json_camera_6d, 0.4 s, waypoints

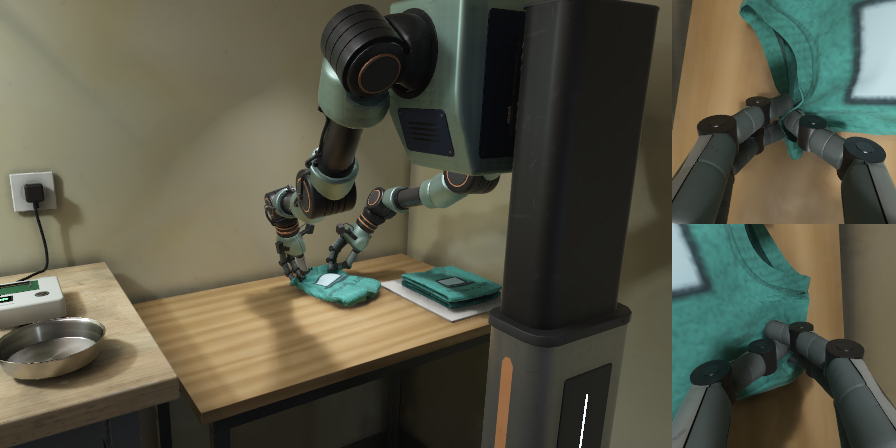R -9 121 1516, -59 76 28, -47 -60 65, 0, tips 0 -2 144, 12 -6 143, -12 7 148. L -104 141 1431, 12 83 55, 69 33 -64, 0, tips 0 8 145, 12 -1 147, -12 -5 146. Base. Camera 520, 1 -97 -24
{"right": {"position": [-0.009, 0.121, 1.516], "rotation": [-0.655, -0.252, -0.712, -0.470, -0.602, 0.645], "gripper": 0.000, "thumb": [0.000, -0.002, 0.144], "index": [0.012, -0.006, 0.143], "middle": [-0.012, 0.007, 0.148]}, "left": {"position": [-0.104, 0.141, 1.431], "rotation": [0.715, -0.454, 0.532, 0.690, 0.332, -0.643], "gripper": 0.000, "thumb": [0.000, 0.008, 0.145], "index": [0.012, -0.001, 0.147], "middle": [-0.012, -0.005, 0.146]}, "base": [0.000, 0.000, 0.000]}

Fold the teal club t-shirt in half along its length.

{"right": {"position": [-0.015, 0.122, 1.512], "rotation": [-0.652, -0.264, -0.711, -0.467, -0.598, 0.651], "gripper": 0.000, "thumb": [0.000, 0.008, 0.139], "index": [0.012, -0.010, 0.141], "middle": [-0.012, -0.006, 0.141]}, "left": {"position": [-0.128, 0.136, 1.442], "rotation": [0.819, -0.454, 0.352, 0.556, 0.470, -0.686], "gripper": 0.000, "thumb": [0.000, -0.019, 0.128], "index": [0.012, 0.022, 0.133], "middle": [-0.012, 0.015, 0.134]}, "base": [0.000, 0.000, 0.000]}
